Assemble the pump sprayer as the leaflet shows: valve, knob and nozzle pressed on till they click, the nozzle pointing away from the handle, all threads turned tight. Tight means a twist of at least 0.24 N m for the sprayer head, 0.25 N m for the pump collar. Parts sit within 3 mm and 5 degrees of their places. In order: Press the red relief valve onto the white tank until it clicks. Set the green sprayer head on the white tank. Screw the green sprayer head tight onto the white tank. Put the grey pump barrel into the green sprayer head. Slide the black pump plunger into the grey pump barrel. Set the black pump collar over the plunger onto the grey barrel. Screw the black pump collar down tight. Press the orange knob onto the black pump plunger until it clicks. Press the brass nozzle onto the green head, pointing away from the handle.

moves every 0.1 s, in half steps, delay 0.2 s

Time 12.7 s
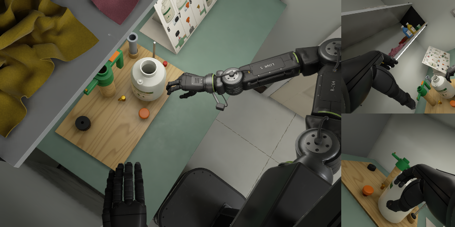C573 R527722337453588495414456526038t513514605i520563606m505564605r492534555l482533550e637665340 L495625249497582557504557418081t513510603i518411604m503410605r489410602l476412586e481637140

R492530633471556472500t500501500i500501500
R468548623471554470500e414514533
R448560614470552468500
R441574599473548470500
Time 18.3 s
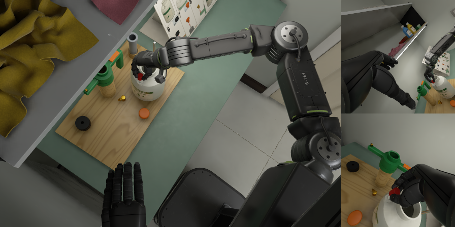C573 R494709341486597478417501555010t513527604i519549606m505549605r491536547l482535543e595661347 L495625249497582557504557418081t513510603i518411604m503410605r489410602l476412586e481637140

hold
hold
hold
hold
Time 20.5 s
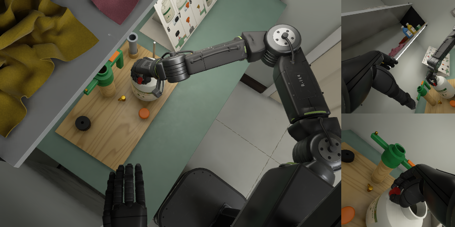C573 R494716341491599495417495555009t513527604i521548605m505549605r491536547l482535543e591663347 L495625248497582557504557418081t513510603i518411604m503410605r489410602l476412586e481637140

R502496500
hold
hold
hold
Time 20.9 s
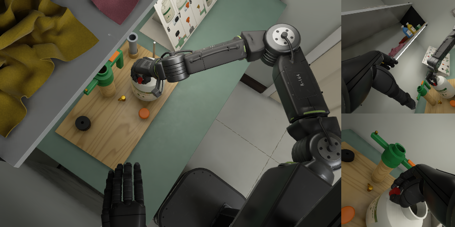C573 R493716341492599495417496555009t512527604i521548605m504549605r491536547l482535543e591663347 L495626249497582557504557418081t513510603i518411604m503410605r489410602l476412586e481637140

Rt502518494i497491497m500492497
R502498500t501506498i499497499m500497499
Rt500499500i500501500m500501500
Rt500499500
Rt500498500i500502500m500502500
Rt500498500i500502500m500502500
Rt500495500i500507500m500506500r500499501l500500501
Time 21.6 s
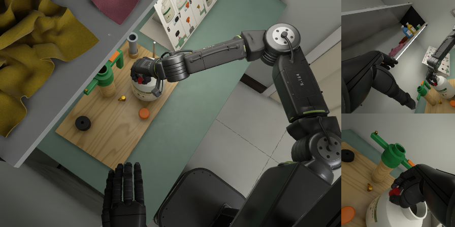C573 R493716341492599494417496555013t512524604i521550606m504550605r491536547l482535543e591662347 L495625249497582557504557418081t513510603i518411604m503410605r489410602l476412586e481637140

Rt500490500i500513499m500512500r500498503l500499503
Rt500486500i499516499m500516500r500499505
Rt500484500i499517500m501518500l501499504
Rt500483500i499517500m501518500r500500502l500500503
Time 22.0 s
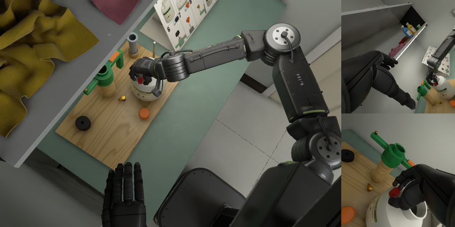C573 R493716341492599494417496555035t512515604i521562605m504562605r491534550l482534545e591662347 L495625249497582557504557418081t513510603i518411604m503410605r489410602l476412586e481637140

Rt500482499i500517500m501517500r500500502
Rt501485499i500515499m500516500l500500501
Rr500500502l500500501
Ri499504499
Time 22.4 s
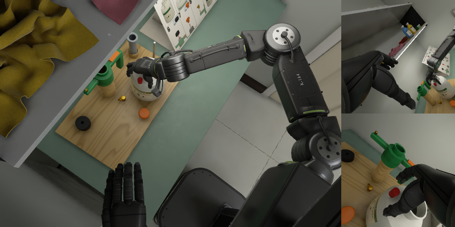C573 R493716341492599494417496555079t512493604i520585605m505584605r491534553l481534548e591662347 L495625249497582557504557418081t513510603i518411604m503410605r489410602l476412586e481637140

Rt500499500r500500502
Ri500501500
hold
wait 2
R502494500
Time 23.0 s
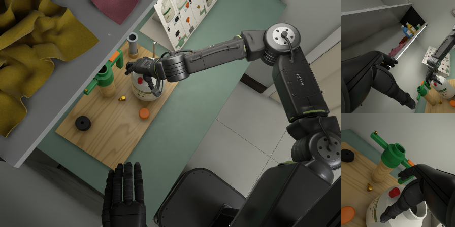C573 R493716341492599494417496555081t513489603i520589604m505589605r491534555l481534549e591662347 L495625249497582557504557418081t513510603i518411604m503410605r489410602l476412586e481637140

R502482500
R502464500
R496440501498500500500
R485420505496498503500
R452410514493498507500
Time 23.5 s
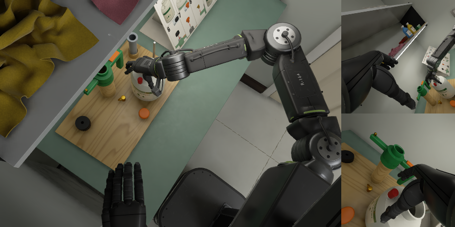C573 R493713341491599494417496555081t513489603i520589604m505589605r491534555l481534549e591662347 L495625249497582557504557418081t513510603i518411604m503410605r489410602l476412586e481637140

R417410524492500512500
R383424528497510509500e394470471
R366448524507524505500e365474456
R370480513520536497500e348478438
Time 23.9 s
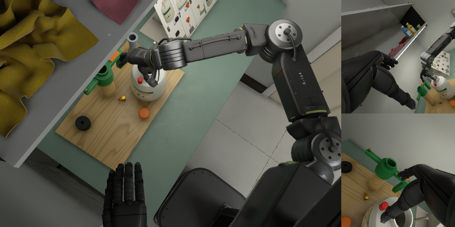C573 R487701343489599491416495555081t513489603i520589604m505589605r491534555l481534549e587657346 L495625249497582557504557418081t513510603i518411604m503410605r489410602l476412586e481637140

R391510504529544491500e358490428
R426530496529536491500
R461538494521526494500
R486532498
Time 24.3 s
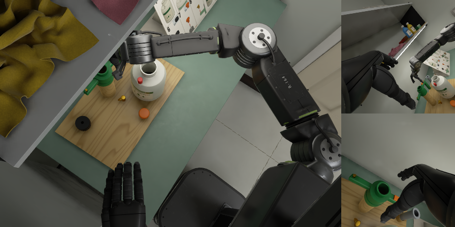C573 R466697346490600501427492568081t513489603i520589604m505590605r491534555l481534549e562654336 L495626249497582557504557418081t513510603i518411604m503410605r489410602l476412586e481637140

hold
hold
R502502500
hold
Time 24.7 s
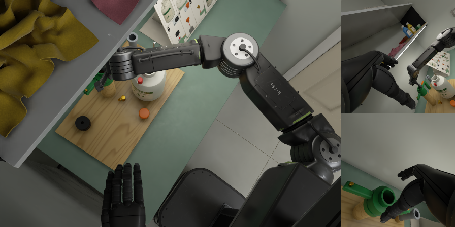C573 R462701346492599508433489573081t513489603i520589604m505590605r491534555l481534549e558655333 L495625249497582557504557418081t513510603i518411604m503410605r489410602l476412586e482637140

hold
R504516499t500501500i500499500m500499500
R504532499
R504550499500500502500
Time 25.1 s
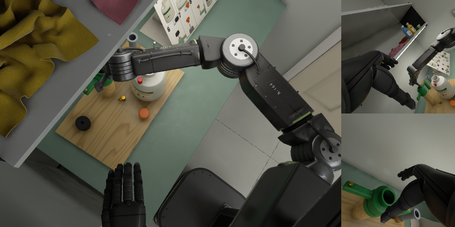C573 R462701346492599509433488573081t513489603i520589604m505589605r491534555l481534549e557656333 L495625249497582557504557418081t513510603i518411604m503410605r489410602l476412586e482637140

R502558500
R502556498
R502550500
R504532499
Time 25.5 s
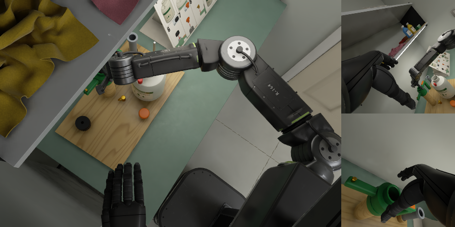C573 R462708346492599509433488573081t513490603i520588604m505589605r491534555l481534549e557659333 L495625249497582557504557418081t513510603i518411604m503410605r489410602l476412586e482637140

R504518499
hold
hold
hold
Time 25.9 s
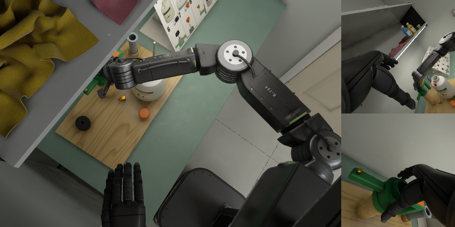C573 R462714346491599509433488573081t513490603i520588604m505589605r491534555l481534549e557663332 L495625249497582557504557418081t513510603i518411604m503410605r489410602l476412586e482637140

Rt500503501i500494501m500497500l501499501
Rt500506501i500492501m500495500
Rt500505501i500493501m500495500
Ri500494500m500495500
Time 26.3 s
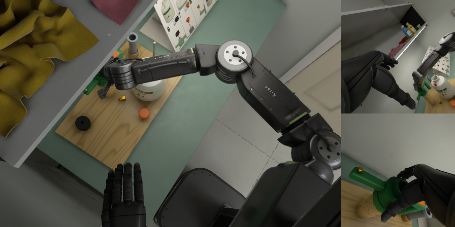C573 R462714346491599509433488573081t513492604i520585605m505587605r491534555l482533550e557663332 L495625249497582557504557418081t513510603i518411604m503410605r489410602l476412586e482637140

Rt500497500i500495500m500495500
Ri500496500m500495500
Ri500495500m500495500
Ri500495500m500495500
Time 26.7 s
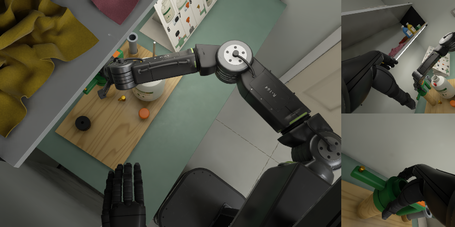C573 R462714346491599509433488573072t513494604i520577605m505580605r491534555l482533550e557663332 L495625249497582557504557418081t513510603i518411604m503410605r489410602l476412586e482637140

Ri500499500m500495500
Ri500501500m500495500
Rm500495500
Rt500510502i499495500m500497500
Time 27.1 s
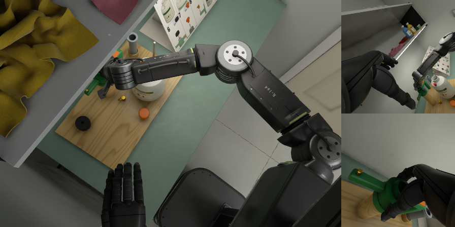C573 R462714346491599509433488573071t513491604i520575605m505574605r491534555l482533550e557663332 L495625249497582557504557418081t513510603i518411604m503410605r489410602l476412586e482637140

Rt500525504i499488500m500490499r500500498l500500498
Rt501539500i499482498m500483496
Rt501538498i499481498m500482496r500500497l501500498
Ri499479497m500481495l501501498
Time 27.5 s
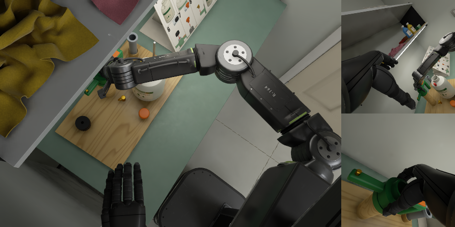C573 R462714346491599509433488573060t513500606i520573605m505573605r491534554l482533548e557663332 L495625249497582557504557418081t513510603i518411604m503410605r489410602l476412586e482637140

R502496500t501534497m499480495r500500498
R502484500i498479497r500500498l500500498e500486500
R502466500t502534497r500500498l500500498
R502446500
